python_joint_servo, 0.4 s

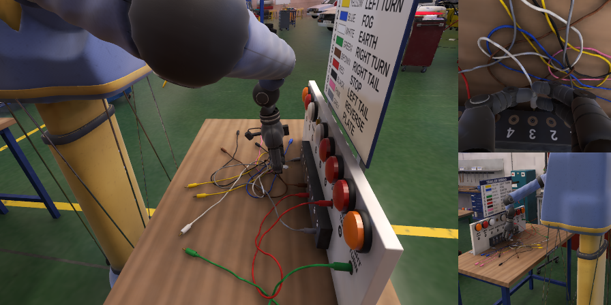R joints 76 35 -103 112 -71 -29 72, 656 -114 52, 18 2 -98, -5 100 1, 1, tips 0 -15 159, 15 5 159, -15 13 160. Torso joints 895. Base. Camera 625 -798 538, -16 83 -53, 99 16 -6
arm.servo_j([1.324, 0.609, -1.800, 1.961, -1.236, -0.500, 1.258])
arm.gripper.move(0.001)
arm.move_thumb(0.000, -0.015, 0.159)
arm.move_index(0.015, 0.005, 0.159)
arm.move_middle(-0.015, 0.013, 0.160)
torso.move(0.895)
base.move(0.000, 0.000, 0.000)

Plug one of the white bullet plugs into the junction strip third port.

arm.servo_j([1.320, 0.590, -1.796, 1.914, -1.230, -0.497, 1.267])
arm.gripper.move(0.000)
arm.move_thumb(0.000, -0.010, 0.156)
arm.move_index(0.015, 0.003, 0.158)
arm.move_middle(-0.015, 0.008, 0.158)
